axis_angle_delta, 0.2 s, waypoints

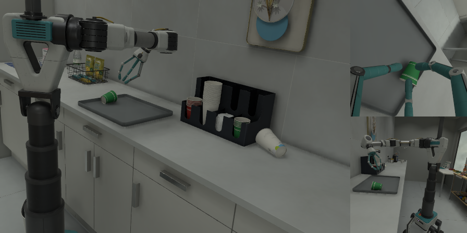R 628 -222 1066, -11 54 -84, 52 75 41, 30, tips 0 -21 199, 18 11 200, -19 11 200. Base. Camera -1255 -539 1486, 95 0 -31, 3 -100 8

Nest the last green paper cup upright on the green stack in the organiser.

position: 5.2 4.3 -3.0; rotation: 0.05 0.61 -0.79 18.9; gripper: 3.0; thumb: 0.0 0.0 0.0; index: 0.0 0.0 0.0; middle: 0.0 0.0 0.0
base: 0.0 0.0 0.0
